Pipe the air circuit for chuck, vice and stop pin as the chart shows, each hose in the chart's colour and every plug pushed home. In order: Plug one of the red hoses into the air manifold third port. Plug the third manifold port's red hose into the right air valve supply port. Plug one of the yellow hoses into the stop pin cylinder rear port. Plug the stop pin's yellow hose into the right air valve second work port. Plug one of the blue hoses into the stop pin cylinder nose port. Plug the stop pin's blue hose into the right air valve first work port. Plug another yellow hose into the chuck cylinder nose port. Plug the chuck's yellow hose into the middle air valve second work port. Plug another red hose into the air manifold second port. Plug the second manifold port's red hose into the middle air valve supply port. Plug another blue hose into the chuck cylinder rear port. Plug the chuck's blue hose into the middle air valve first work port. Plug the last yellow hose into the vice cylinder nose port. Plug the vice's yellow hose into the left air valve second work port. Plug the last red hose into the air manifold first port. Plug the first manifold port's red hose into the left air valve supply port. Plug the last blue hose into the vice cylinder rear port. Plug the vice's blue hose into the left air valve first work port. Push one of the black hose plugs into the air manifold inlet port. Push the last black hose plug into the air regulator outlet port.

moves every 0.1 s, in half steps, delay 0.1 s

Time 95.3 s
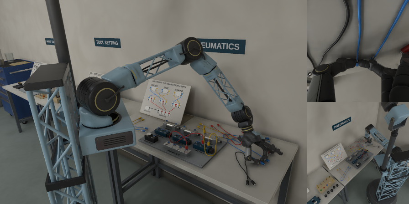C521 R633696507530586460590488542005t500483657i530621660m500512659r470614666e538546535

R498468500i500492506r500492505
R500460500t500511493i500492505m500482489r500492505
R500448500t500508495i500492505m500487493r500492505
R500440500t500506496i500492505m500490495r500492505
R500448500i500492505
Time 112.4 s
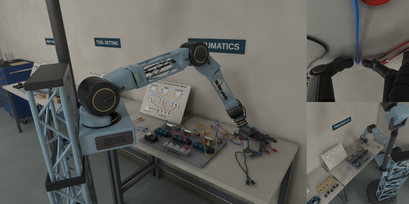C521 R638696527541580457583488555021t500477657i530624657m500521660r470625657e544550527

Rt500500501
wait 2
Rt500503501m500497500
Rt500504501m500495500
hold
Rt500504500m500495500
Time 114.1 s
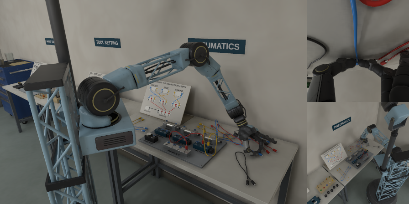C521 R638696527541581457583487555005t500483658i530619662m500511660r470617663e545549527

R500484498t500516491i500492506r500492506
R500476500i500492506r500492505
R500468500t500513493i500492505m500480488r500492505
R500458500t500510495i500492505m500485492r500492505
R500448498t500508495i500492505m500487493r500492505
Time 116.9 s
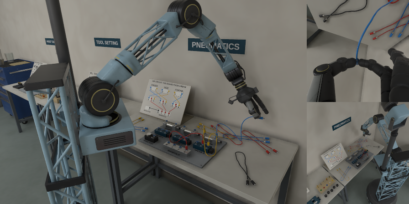C521 R630635529541582460543522588004t500483659i530595676m500511661r470594676e530498508

R438444514484468520500
R432456516484468520500
R430466516484468522500
R430476516484468522500
R430482516484468522500
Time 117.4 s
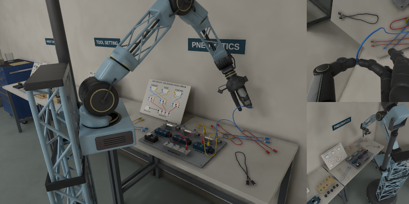C521 R614622532539583461511538592004t500483659i530595676m500511661r470594676e521486503

R428490516484468522500
R428492516484470522500
R430496514484470522500
R432498516486468522500
R432502516486468522500
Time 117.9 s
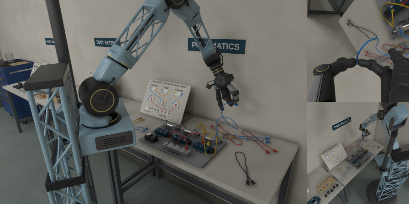C521 R596620536535585460477549584004t500483659i530595676m500511661r470594676e515481502

R432504516486468522500
R432506516486470522500e498496496
R434510514484470524500
R436514514484468524500
R438518514486468524500
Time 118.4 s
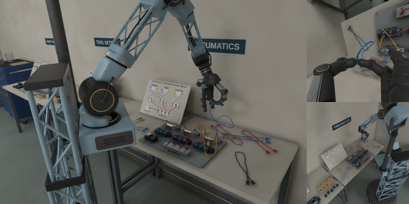C521 R579621540530586458446551566004t500483659i530595676m500511661r470594676e514479501

R438522514486470522500
R442528512486470522500
R448536512484470524500
R452540512484470524500
R456550510484472526500
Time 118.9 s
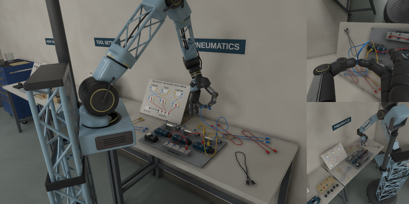C521 R565628544525586455421545541004t500483659i530595676m500511661r470594676e516483505

R464556508486472526500
R474566506486472528500
R484570504486474528500
R488574504486474528500
R490578504488474528500
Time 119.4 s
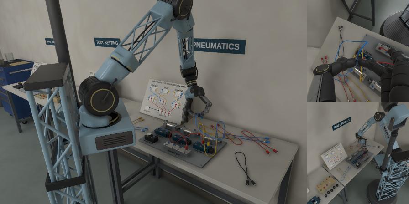C521 R557644545517584449405528515004t500483659i530595676m500511661r470594676e527497512

R492578504488474528500e550578520
R492580502488474528500e550582518
R494580502490478526500
R496578502492482522500
R498568502494490512500
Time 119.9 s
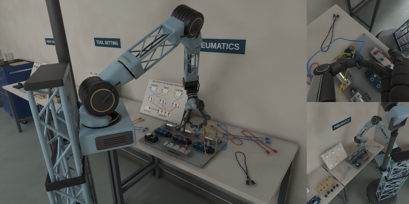C521 R555664546508582443400504493004t500483659i530595676m500511661r470594676e538517517

R498554500
R498530498500500500500t500515490i500499500m500477484
R498510498t500513493i500497501m500481489r500498501
Rt500509495i500496502m500486493r500497502
Ri500499501r500498501
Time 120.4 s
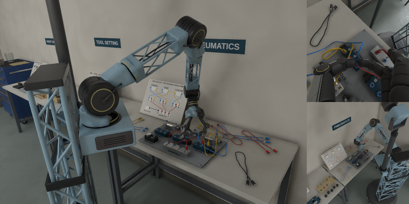C521 R555673546506581442401500490004t500484659i530593676m500511661r470593676e540523519

Rm500486492r500501500
Ri500502499
hold
hold
hold
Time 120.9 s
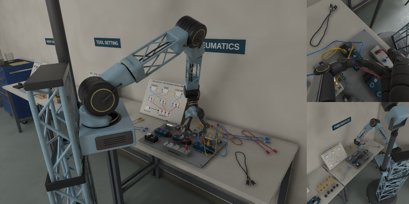C521 R555673546506581442401500490004t500484659i530594676m500511662r470594677e540523519

R502506512
R502514522
R502524520
R500528508
R496522490
R492512480t500510494m500484490r500501499
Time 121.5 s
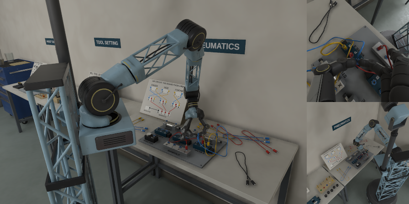C521 R555677549506581442401500490004t500484659i530594676m500511662r470594677e540528522

R494502482t500511494m500482489
Rt500513493m500480487
R504502504t500514491m500478485
R508504510t500516490m500475483
R506506508t500517489m500473481
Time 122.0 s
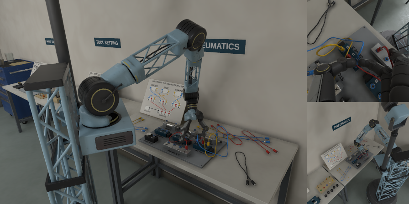C521 R554678548506581442401500490004t500484659i530594676m500511662r470594676e540527522

R504508502
R502508500
hold
hold
R502506502
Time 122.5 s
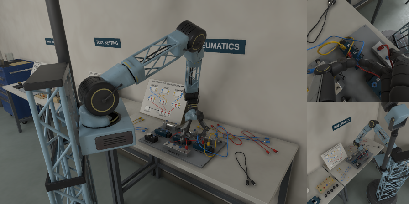C521 R554679548506581442401500490004t500484659i530594676m500511662r470594676e540528523

R502506506
R502506508
R502506508
R500506508
R500506508
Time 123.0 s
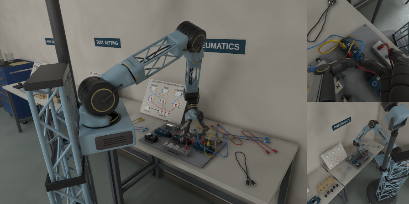C521 R554679550506581442401500490004t500484659i530594676m500511662r470594676e540529523

R500508506
R502510502
R502514500
R502520500
R500522500
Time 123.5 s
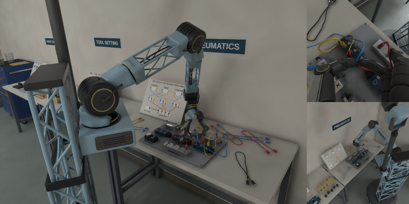C521 R554680551506581442401500490004t500484659i530594676m500511661r470594676e540530524

R500518500
hold
R502518498
hold
hold
R502510500e506508496
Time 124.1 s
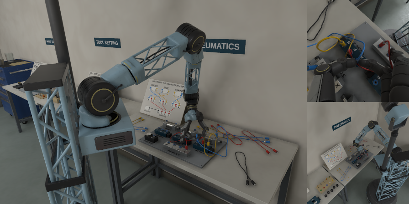C521 R554681551507581442401501490005t500484659i530594676m500512661r470594676e540531525

R502502500e506504494
R502500500
R502498500
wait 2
R502504500
R502508500i500501500m500474482
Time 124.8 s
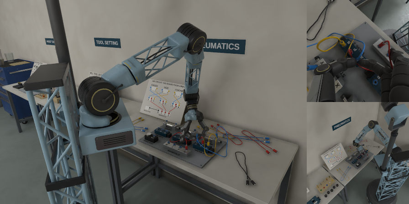C521 R554681551506581442401500490004t500484659i530594676m500512661r470594676e541531524

Rt500512492i500508496m500481487r500508497
R504506500t500502497i500517491m500496495r500517491
Rt500495500i500527483m500506499r500522487
R504502502t500493500i500522485m500508499r500520486
R502488506t500492500i500514489m500509500r500515489
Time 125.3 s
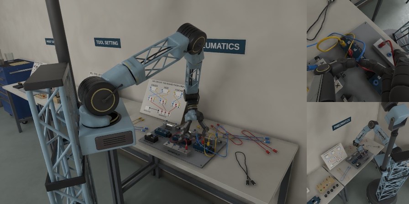C521 R555681551506581442401500490007t500483658i530616665m500514659r470612667e541531524

R500470512t500494500m500505500r500510492
R500448518t500496499i500504496m500501500r500505496
R504434524t500497500
R522422524t500499500i500505496
R536422520t500501501i500503497
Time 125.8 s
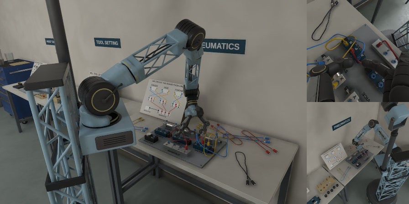C521 R555670555506581442401500489021t500476657i530621660m500520660r470624657e538523523

R530446514t500502500i500504497
R512478506i500501499
Rt500502500
hold
hold
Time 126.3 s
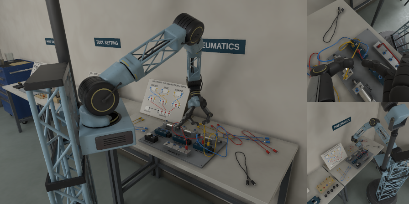C521 R560661557506581442401500490019t500478658i530623658m500520660r470624657e537520521

R518474510504502496500t500499500i500503498m500501500
R530448524508504490500e490468484
R512434542514504478500i500502498e472448494
R476446554516502470500
R438464572518498468500
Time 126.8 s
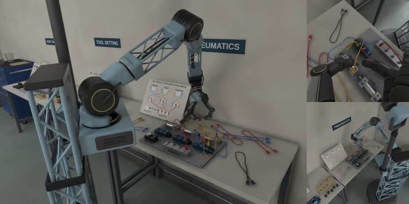C521 R563652563513584447401511492020t500477658i530625657m500520660r470624657e532511521

R416480578518496468500
R408492578520496470500
R408494578522498472500
R406496576526498476500
R408496576528498478500e432476542
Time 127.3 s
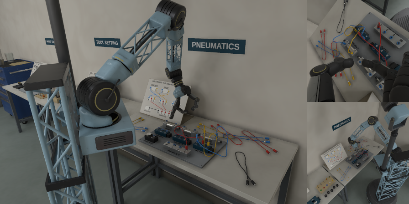C521 R543648583537585462408538495020t500477658i530625657m500521660r470624657e513501534

R408496576532500480500e436480536
R410498578534500482500e438482534
R410498576536502486500
R410500576538502490500
R410500576540504494500
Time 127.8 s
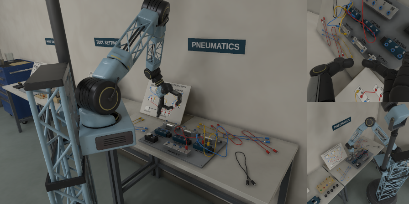C521 R521647603551585486415553509020t500477658i530625657m500521660r470624657e497497544

R410500576542506498500
R412502576542506500500
R414504576540508504500e458502524
R416506574540508506500e466508524
R418508572540510508500
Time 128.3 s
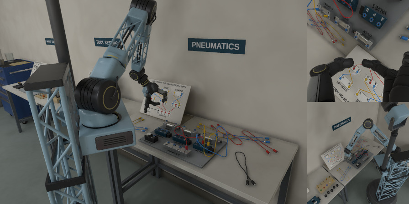C521 R499648624552584512418547533020t500477658i530625657m500521660r470624657e485497551

R416510572540510512500
R418514572538510514500
R420520572536512516500
R422528570536512518500
R426542568534514520500e490552540
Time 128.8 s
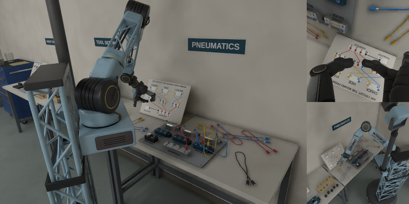C521 R478652642547582533419524554020t500477658i530625657m500521660r470624657e477503558

R434560560532516520500e500568544
R450584548528520522500
R464600536524522524500
R476604522518520522500
R486594512514516518500
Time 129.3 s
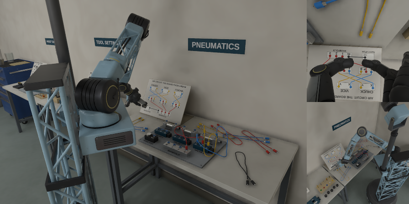C521 R464670656539580545428495570020t500477658i530625657m500521660r470624657e478523570

R496558506
R502524502504502504500
hold
hold
hold
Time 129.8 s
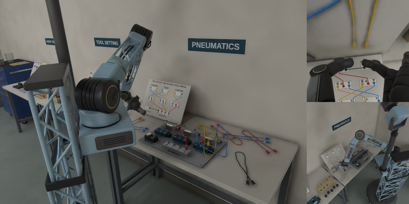C521 R463680657537580547433488573020t500477658i530625657m500521660r470624657e479530572

hold
R500518494500502500500
R500536492
R498550490500502500500
R498546492
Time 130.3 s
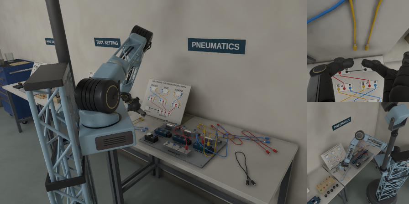C521 R463685656537580547434488574020t500477658i530625657m500521660r470624657e479535574

R498544490
R500538496
R502530498
R502518500
R500512500
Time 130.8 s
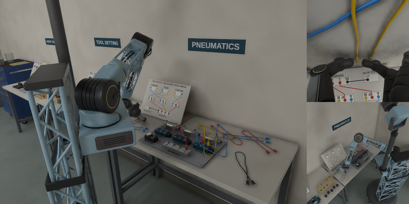C521 R463695655537580547434488574020t500477658i530625657m500521660r470624657e479542576

R500508500
hold
Rt500499501
hold
Rt500499502
hold
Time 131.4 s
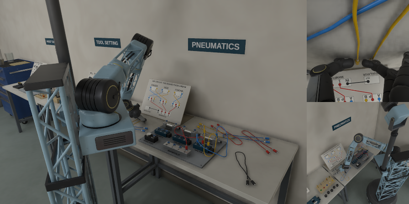C521 R463696655537580547434488574020t500478657i530625657m500521660r470624657e479543576

Rt500502501m500497500
Rt500504501m500495500
hold
Rt500503501m500495500
Rt500503501m500495500
Rm500495500
Rt500503501m500495500
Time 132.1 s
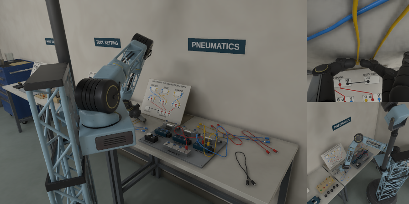C521 R463696655537580547434488574008t500482657i530625657m500514660r470624657e479543576

Rt500500501m500500501
Rt500501499i500497502m500496497r500498502
Ri500495504r500496503
R500500500t500502499i500494505m500494497
R498492500t500503499r500497502
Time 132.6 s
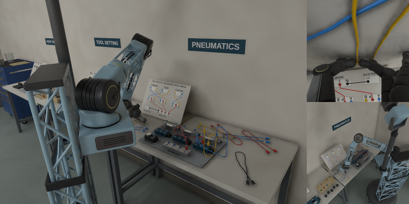C521 R463696655537580547434488574006t500483657i530622659m500512659r470622660e479543576

R500484498i500495504m500494498r500495504
R500476498t500504498i500495504m500494497r500494504
R500468498t500505498i500493505m500493497r500493505
R500458500t500506498i500492505m500492496r500492505
R500448502500502500500t500506497i500492505m500491495r500494504
